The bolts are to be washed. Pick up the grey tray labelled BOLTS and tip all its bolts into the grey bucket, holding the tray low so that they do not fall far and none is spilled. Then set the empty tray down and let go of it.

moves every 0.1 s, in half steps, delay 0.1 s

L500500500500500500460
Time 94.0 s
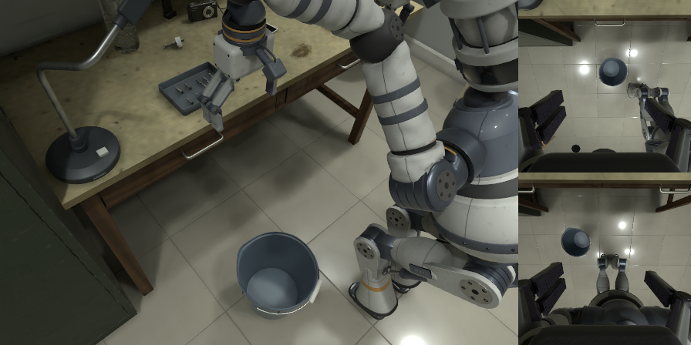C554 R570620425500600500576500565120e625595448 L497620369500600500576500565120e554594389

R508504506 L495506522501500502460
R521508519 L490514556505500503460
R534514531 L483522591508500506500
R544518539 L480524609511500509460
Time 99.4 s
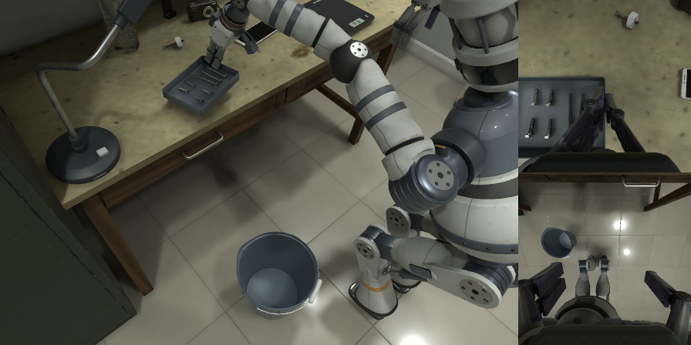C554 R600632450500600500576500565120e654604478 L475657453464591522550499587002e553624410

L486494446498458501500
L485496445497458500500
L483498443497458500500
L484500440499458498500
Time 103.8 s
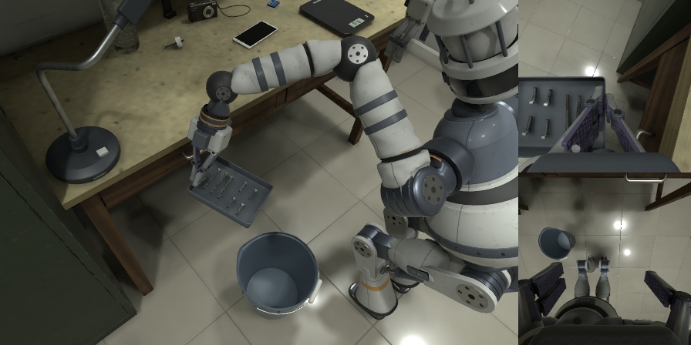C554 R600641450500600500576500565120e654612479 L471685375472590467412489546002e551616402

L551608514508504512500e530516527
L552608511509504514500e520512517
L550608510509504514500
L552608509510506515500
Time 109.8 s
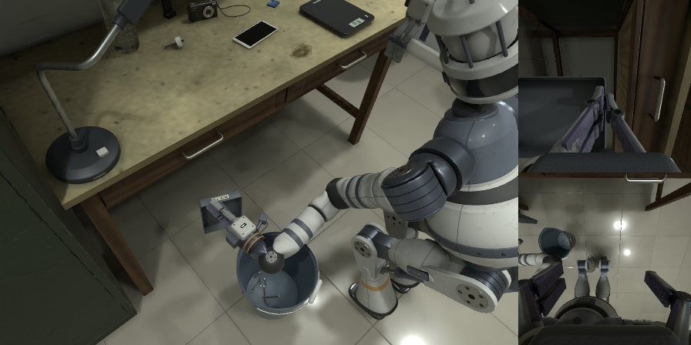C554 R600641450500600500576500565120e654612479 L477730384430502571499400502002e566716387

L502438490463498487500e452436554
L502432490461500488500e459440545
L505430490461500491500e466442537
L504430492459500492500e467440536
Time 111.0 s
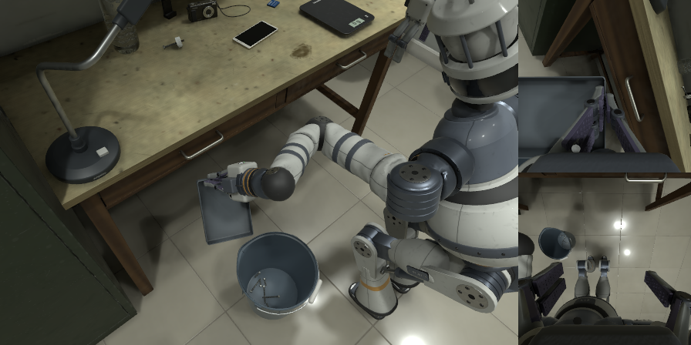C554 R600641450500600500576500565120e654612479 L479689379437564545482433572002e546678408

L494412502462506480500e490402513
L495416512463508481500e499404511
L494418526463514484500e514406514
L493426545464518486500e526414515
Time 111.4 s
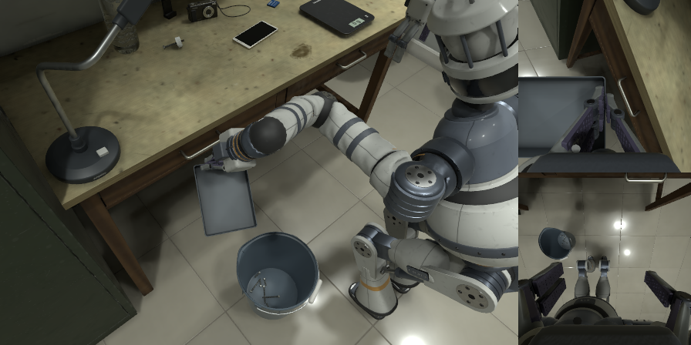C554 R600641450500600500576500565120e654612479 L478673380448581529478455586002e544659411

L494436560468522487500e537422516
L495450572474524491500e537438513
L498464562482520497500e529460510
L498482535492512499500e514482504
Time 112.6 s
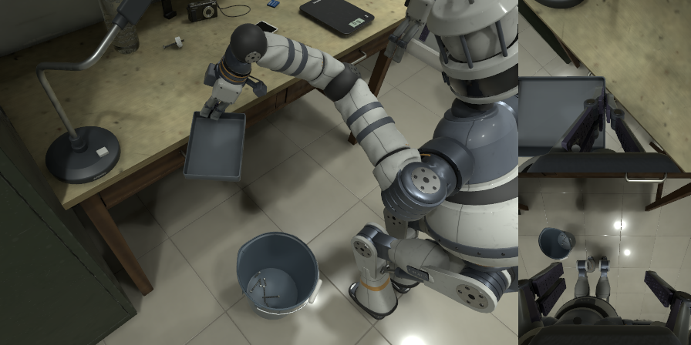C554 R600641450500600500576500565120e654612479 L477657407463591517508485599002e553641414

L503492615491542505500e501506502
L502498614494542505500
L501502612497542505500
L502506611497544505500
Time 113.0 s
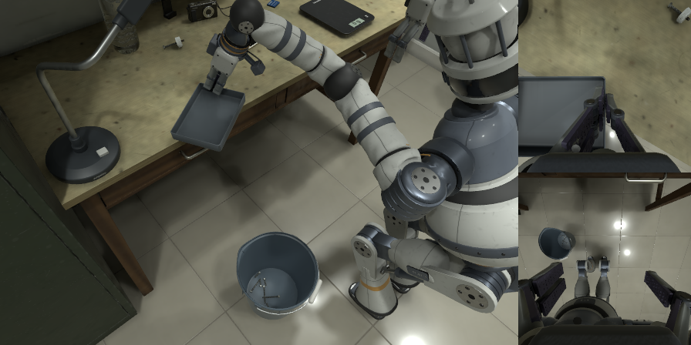C554 R600641450500600500576500565120e654612479 L478656429466592520534493594002e553641415

L501510609498544507500
L501516607498544507500
L499524601499542508500
L499540592499538508500
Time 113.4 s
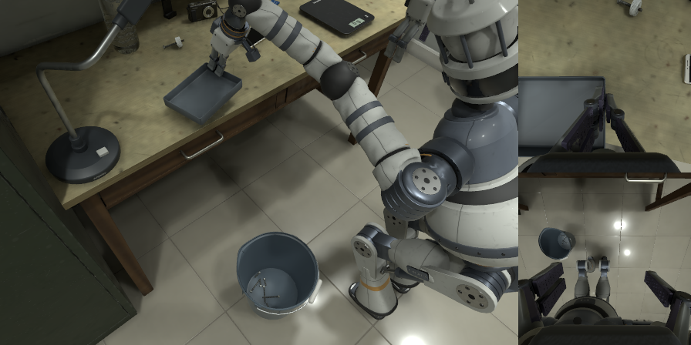C554 R600641450500600500576500565120e654612479 L478658450469592526559497581002e551638413

L498552578501532507500
L500550550501522504500
L498538523
L498520507
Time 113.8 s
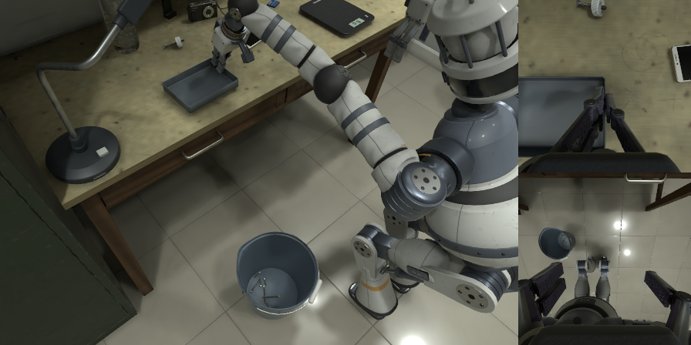C554 R600641450500600500576500565120e654612479 L478667462471591531573500568002e547640411

L498510501500500500500
hold
hold
L500502500500500500526
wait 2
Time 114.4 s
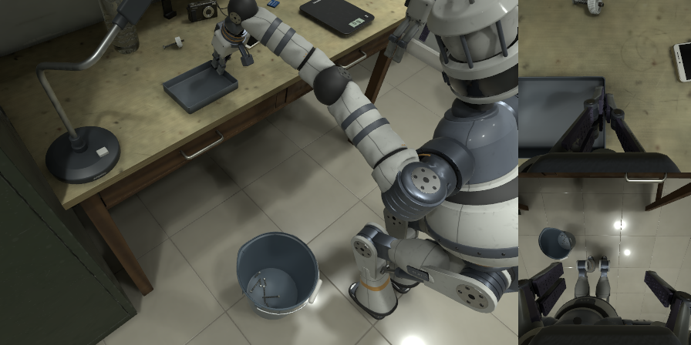C554 R600641450500600500576500565120e654612479 L478669463471591531574500568002e548642412

hold
hold
hold
hold
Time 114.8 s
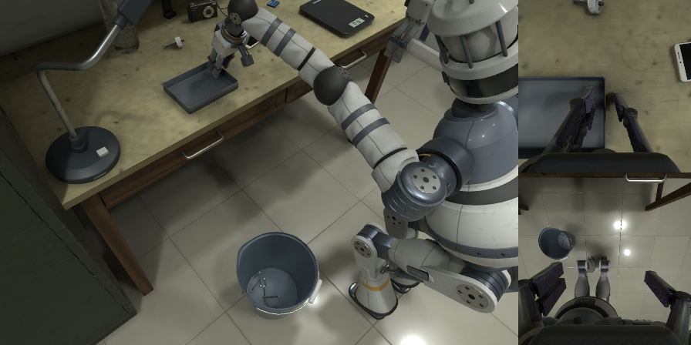C554 R600641450500600500576500565120e654612479 L478669463471591531574500568032e548642412

Le493508498
hold
L502488496
L508466491
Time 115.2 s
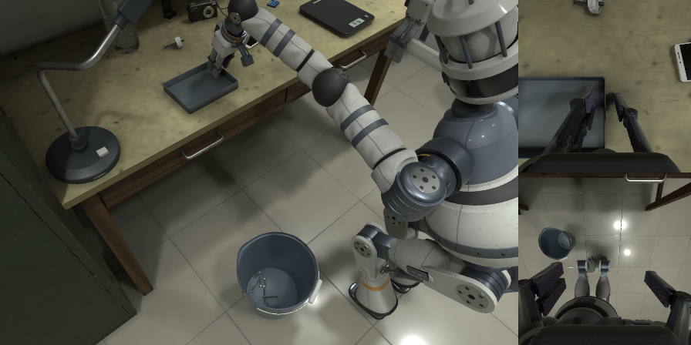C554 R600641450500600500576500565120e654612479 L478669463471591531574500568032e547643412

L517440480
L528420471
L537414461e521472506
L545418451e529482510
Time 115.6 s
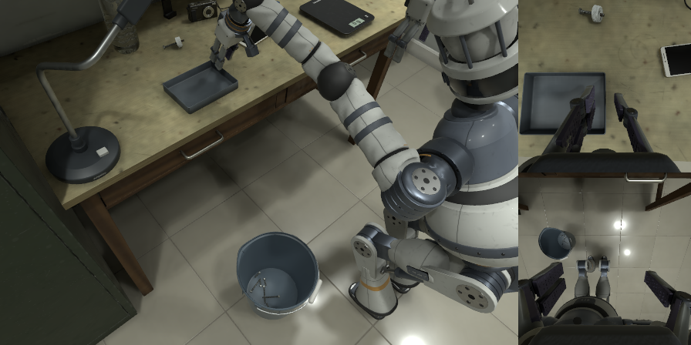C554 R600641450500600500576500565120e654612479 L481657459471590531574500568032e549639412

L545434448e527494511
L542452454e519498510
L531468466e510506505
L517486480e503500503
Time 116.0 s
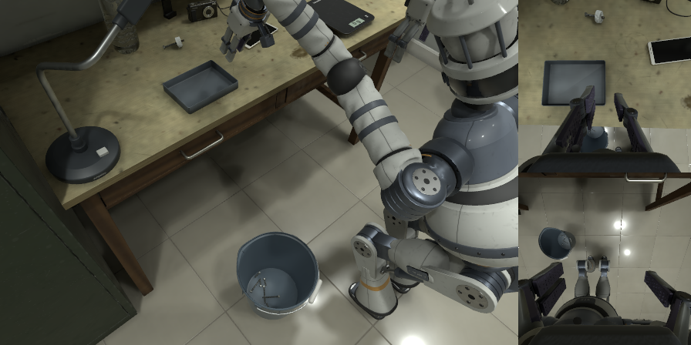C554 R600641450500600500576500565120e654612479 L490645449471590532574500568032e555637414

Le497500500
hold
hold
hold
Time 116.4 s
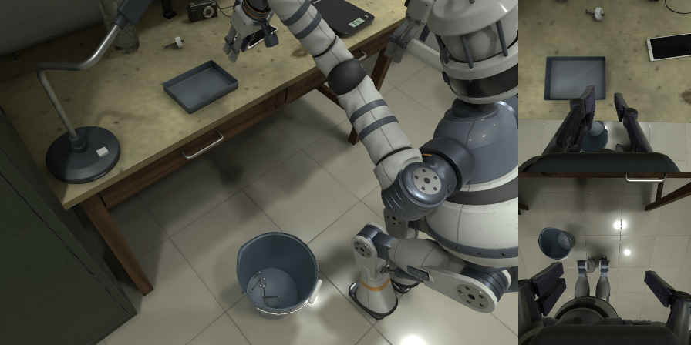C554 R600641450500600500576500565120e654612479 L491644448471591531574500568032e555637415

hold
hold
hold
hold
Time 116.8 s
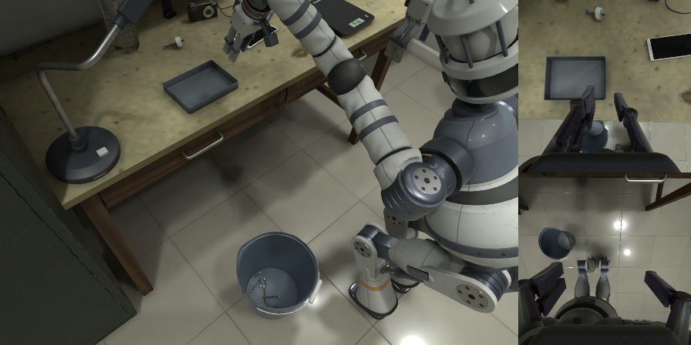C554 R600641450500600500576500565120e654612479 L491644448471591531574500568032e555637415

hold
hold
hold
hold
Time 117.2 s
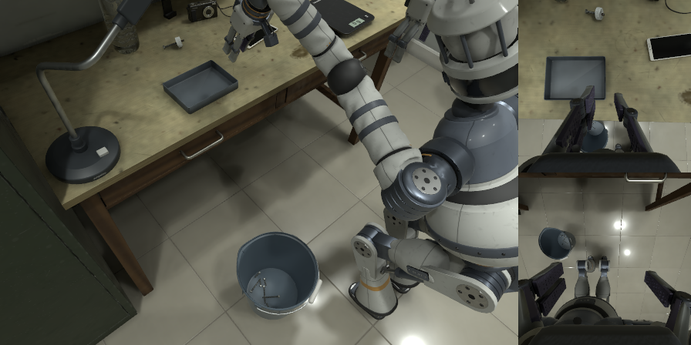C554 R600641450500600500576500565120e654612479 L491644448471591531574500568032e555637415

done
